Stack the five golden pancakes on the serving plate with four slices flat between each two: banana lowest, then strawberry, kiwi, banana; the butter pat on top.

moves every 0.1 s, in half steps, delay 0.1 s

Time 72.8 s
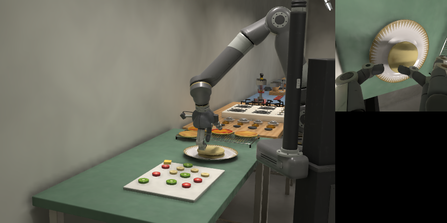C510 R542606668513594530536467587035t500470658i530619662m500528660r470625657e608476637

R466474462492480502500
R449488446490476503500
R440504434488474503500
R434514429488474503500
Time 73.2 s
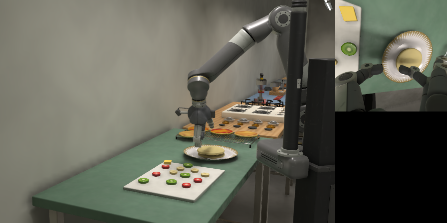C510 R532603656506597525520474594037t500469658i530619662m500529660r470625657e606476636

R434516427490474503500
R434514427490474503500
R434514429488476501500
R434514429488476501500
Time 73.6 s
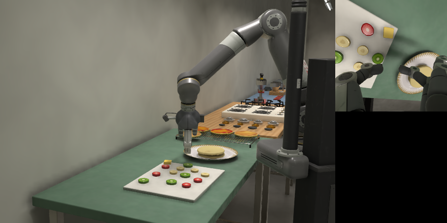C510 R517606640501598518501482598037t500469658i530619662m500529660r470625657e596481637

R434514429488474501500
R436514429488474501500
R437516431490476501500
R437516433489478499500e443538510
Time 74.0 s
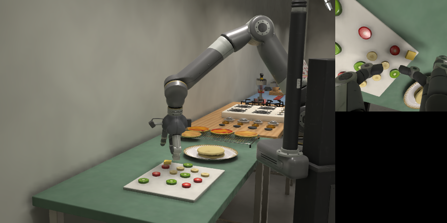C510 R503610623499599510482490598037t500469658i530619662m500529660r470625657e584487637

R440516436489478499500
R449518446490480501500
R458520454492484500500
R470516469496488499500
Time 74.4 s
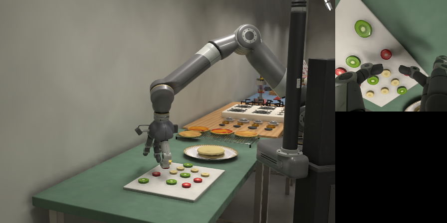C510 R491614610499600503467497594037t500469658i530619662m500529660r470625657e572496638

R482512482496492501500
R493504491
R498500499
R500500500500500500500
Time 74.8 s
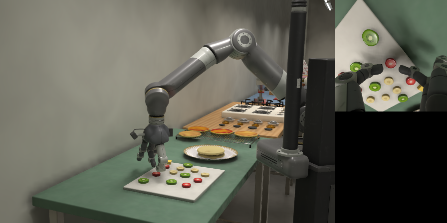C510 R488616608499600502464498593037t500469658i530619662m500529660r470625657e570498638

hold
hold
R500512500
R501526502
R501526502
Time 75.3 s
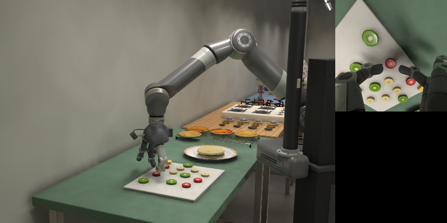C510 R489618608499600502464498593037t500469658i530619662m500529660r470625657e569500638

R500516500
R502508499
R500504500
hold
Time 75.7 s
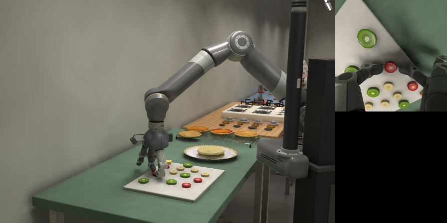C510 R489621608499600502464498593037t500469658i530619662m500529660r470625657e568501638

hold
Rt500506500m500496500
Rt500512500m500489500
Rt500502500i500505496m500499499r500498502
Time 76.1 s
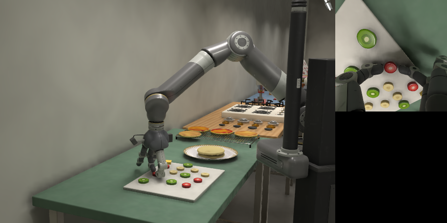C510 R488621608499600502464498593025t500475658i530619662m500523660r470625657e568501638

Rt500501500i500506495m500498500r500500499
Rt500501500m500495500
Rm500495500r500501499
Rt500504500m500495500
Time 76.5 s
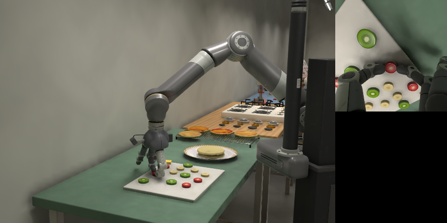C510 R488621608499600502464498593023t500475658i530624657m500521661r470621660e568501638

Rt500505500
hold
Rt500500499r500502498
Rt500500499i500499501r500500499
Ri500498502m500496498r500499501
Ri500497502
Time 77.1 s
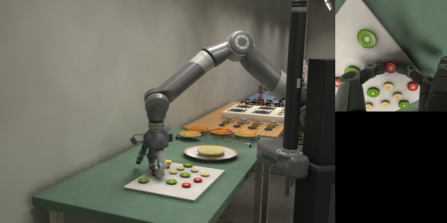C510 R488621608499600502464498593022t500476658i530624658m500521661r470621661e568501638

Ri500497502r500501499
hold
Ri500497502
R502498499r500499501
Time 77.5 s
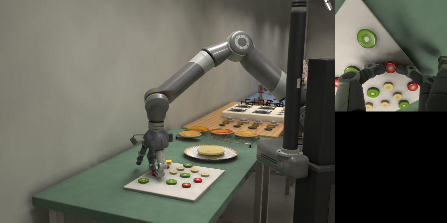C510 R488621608499600502464498593022t500476658i530619661m500520660r470621660e568501638

Rr500498501
R500496500i500500501m500498499r500499501
R500496500
R500492500
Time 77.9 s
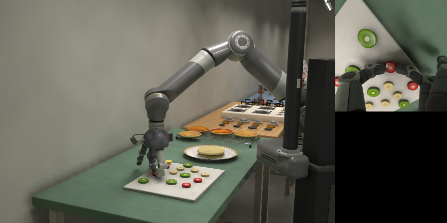C510 R489620608499600502464498593021t500476658i530620662m500520660r470620661e568500638

R500488500i500502498r500501499
R501482502
R507476509
R521468529
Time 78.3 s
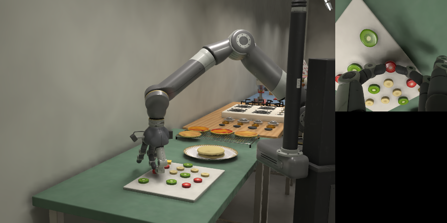C510 R490616609499600502463498593021t500476658i530618663m500520660r470619662e570498638

R538466552
R551476571
R557488582
R560494585
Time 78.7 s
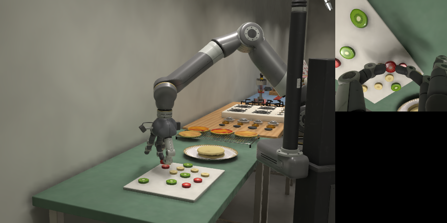C510 R499611623499600502464498593021t500476658i530618663m500520660r470619662e581490643

R560494587502500499500r500503497
R562494586
R562496584
R560496585
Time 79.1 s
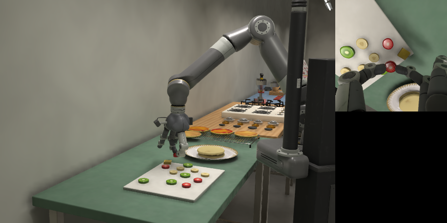C510 R514610645499600502464498593021t500476658i530618663m500520660r470617664e594484648

R560496585e549484519
R560494585
R560494587502502499500
R560496585
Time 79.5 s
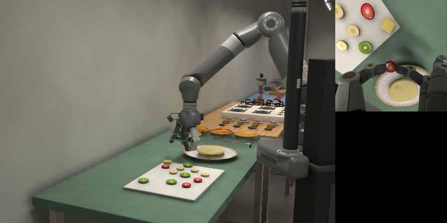C510 R525609662498600503464497593021t500476658i530618663m500520660r470617664e605480651

R562496584
R560496587
R560496585
R556500578
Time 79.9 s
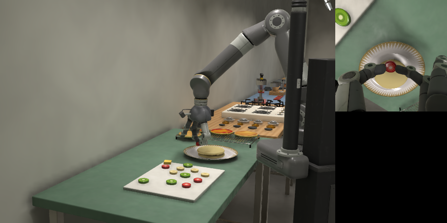C510 R539608681498600503464497593021t500476658i530618663m500520660r470617664e613478653

R548504567
R532518545
R515530523
R504528507
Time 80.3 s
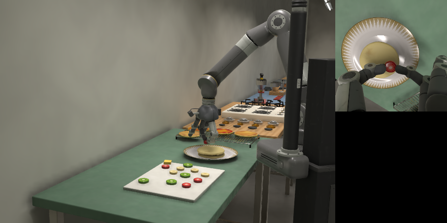C510 R546612692499600503464497593021t500476658i530618663m500520660r470617664e614479657

R502518501i500505496
Rt500499499m500501499
Rt500496499i500505496m500505500r500509492
Rt500493499i500504496m500508500
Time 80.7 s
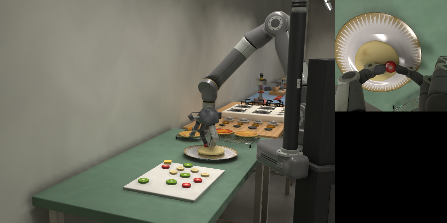C510 R546614692499600503464497593026t500474658i530622659m500523660r470619662e613479658

Rt500494500i500503497m500508500
Rm500505500
hold
R500498500500502500500
